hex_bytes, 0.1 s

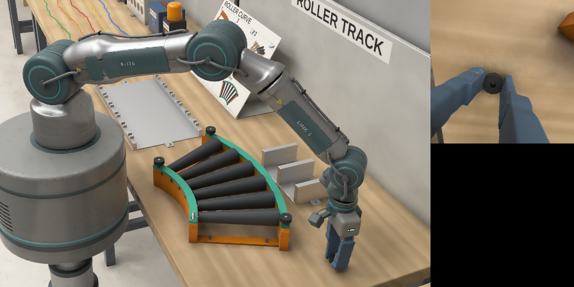R 304 972 1089, 0 100 0, -22 0 98, 27. Base. Camera 1838, 1 52 85, 100 -3 0

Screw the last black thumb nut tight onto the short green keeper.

7FE7FC75B800800800FFF800800800
